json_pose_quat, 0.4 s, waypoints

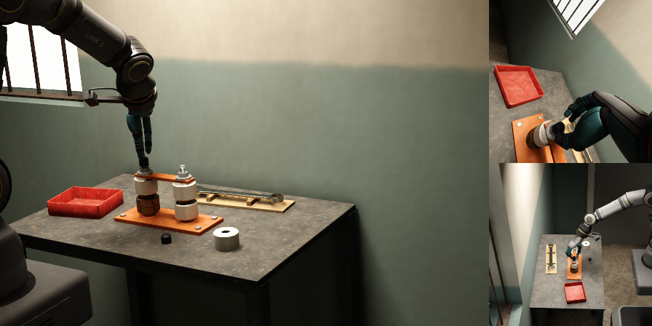R 504 46 937, 0 -1 -100, 87 50 0, 29, tips 13 18 105, 20 60 105, 5 61 106. Base. Camera -609 -860 1319, 82 50 -28, 51 -86 -6
{"arm": {"position": [0.504, 0.046, 0.937], "rotation": [0.002, 0.501, 0.865, -0.002], "gripper": 0.029, "thumb": [0.013, 0.018, 0.105], "index": [0.020, 0.060, 0.105], "middle": [0.005, 0.061, 0.106]}, "base": [0.000, 0.000, 0.000]}

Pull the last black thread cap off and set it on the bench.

{"arm": {"position": [0.504, 0.046, 0.916], "rotation": [0.002, 0.505, 0.863, -0.001], "gripper": 0.030, "thumb": [0.013, 0.018, 0.104], "index": [0.020, 0.061, 0.105]}}
